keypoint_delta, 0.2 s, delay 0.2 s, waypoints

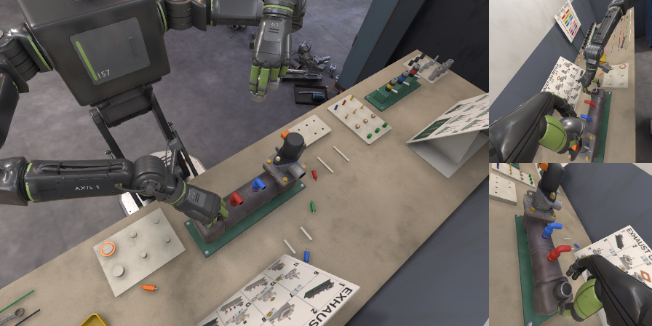R -59 676 259, -1 100 0, 99 1 -16, 50, tips 15 14 124, 24 79 125, 6 79 125, -10 40 67, -21 39 59. L 60 418 475, 0 100 0, 16 0 99, 24, tips 15 -27 124, 24 -65 125, 7 -66 126, -10 -43 55, -22 -42 50. Base. Camera 821, 5 85 53, 100 -6 0

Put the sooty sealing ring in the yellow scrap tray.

R499527499506501498497500499t499500500i500500500m500500500r500500500l500500500 L500499500498501486502501515t503475491i498514496m499513495r500501501l501501501 B500500500
